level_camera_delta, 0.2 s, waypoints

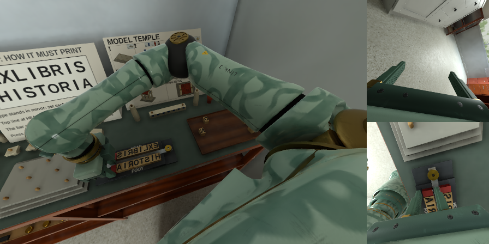R -230 397 130, 1 100 0, -29 0 96, 32. L -187 832 -507, 45 49 -75, -38 -65 -66, 110. Base. Head -38 51. Camera 1233, 0 78 63, 100 0 0

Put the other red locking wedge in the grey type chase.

R500496500500500500508 L500500500 B500500500
